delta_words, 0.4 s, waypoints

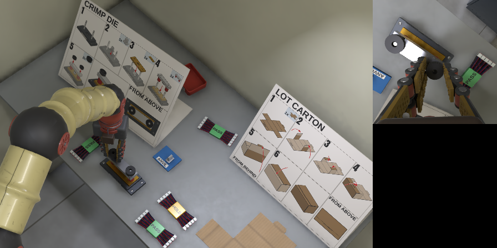R -122 1617 864, 0 100 -1, -99 0 13, 27. Base. Camera 2489, 5 86 51, 100 -6 0

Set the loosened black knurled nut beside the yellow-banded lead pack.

R up 1 ccw 40 close 11
